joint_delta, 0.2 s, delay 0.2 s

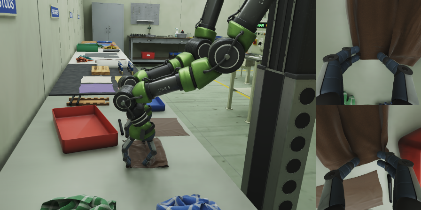R joints -10 9 65 10 -104 19, 450 -141 843, 14 -2 -99, 98 -14 14, 40, tips 0 -29 146, 12 28 146, -12 28 147. L joints -21 19 50 7 -100 12, 477 58 842, 14 -2 -99, -98 14 -14, 40, tips 0 29 145, 12 -28 146, -12 -28 147. Torso joints 832. Base. Camera 609 937 1316, -21 -93 -29, -98 21 4

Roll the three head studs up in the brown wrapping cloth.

R501497514501489503497t500504499i500499500m500498500 L500494522504485509492t500494499i500504499m500505499 B500500500
